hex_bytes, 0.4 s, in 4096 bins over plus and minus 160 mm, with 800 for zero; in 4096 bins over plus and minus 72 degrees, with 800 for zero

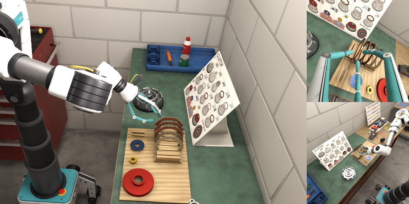R 63 836 906, 71 71 -1, -2 0 -100, 37, tips 0 -25 199, 21 13 200, -22 12 199. Base. Camera 977, 4 64 77, 100 -7 0

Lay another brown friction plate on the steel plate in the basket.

80180194C800800800C74800800800800800800800800800800800800
